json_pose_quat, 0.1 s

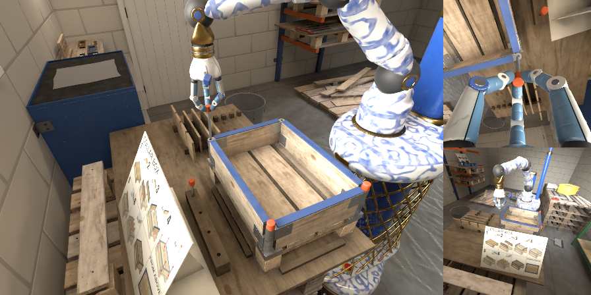R 588 -184 463, 0 2 -100, 71 -70 -2, 14, tips 0 -13 147, 13 8 146, -14 8 147. Base. Camera 798 475 823, -28 -75 -60, -92 38 -4
{"arm": {"position": [0.588, -0.184, 0.463], "rotation": [0.011, -0.923, -0.385, -0.003], "gripper": 0.014, "thumb": [0.000, -0.013, 0.147], "index": [0.013, 0.008, 0.146], "middle": [-0.014, 0.008, 0.147]}, "base": [0.000, 0.000, 0.000]}

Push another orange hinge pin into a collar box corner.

{"arm": {"position": [0.588, -0.184, 0.456], "rotation": [0.007, -0.923, -0.386, -0.005], "gripper": 0.000, "thumb": [0.000, -0.006, 0.144], "index": [0.005, 0.003, 0.142], "middle": [-0.004, 0.003, 0.143]}}
